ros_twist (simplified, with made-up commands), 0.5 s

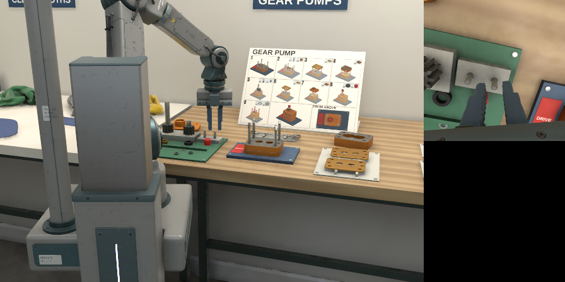R 441 -190 53, 0 0 -100, 0 -100 0, 19. Camera -1068 -212 492, 95 2 -31, 2 -100 -1

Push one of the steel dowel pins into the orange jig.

twist: {linear: {x: -0.003, y: -0.001, z: -0.029}, angular: {x: 0.00, y: 0.00, z: 0.00}}
gripper: {position: 0.019}
